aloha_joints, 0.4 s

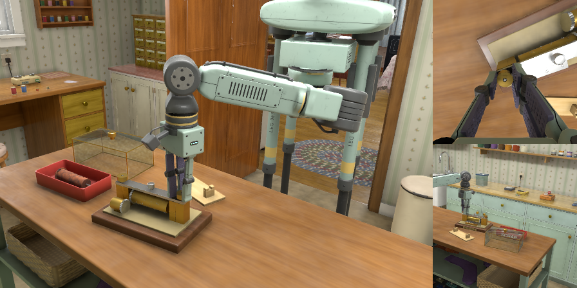R joints -30 101 79 83 -100 -102 149, 779 -121 945, 0 0 -100, -41 -91 0, 23. Torso joints 615. Base. Camera 1394 254 1331, -84 -41 -36, -44 90 2
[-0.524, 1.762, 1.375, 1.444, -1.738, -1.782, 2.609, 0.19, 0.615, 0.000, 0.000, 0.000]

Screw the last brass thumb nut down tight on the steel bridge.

[-0.527, 1.760, 1.373, 1.447, -1.737, -1.783, 2.631, 0.32, 0.615, 0.000, 0.000, 0.000]
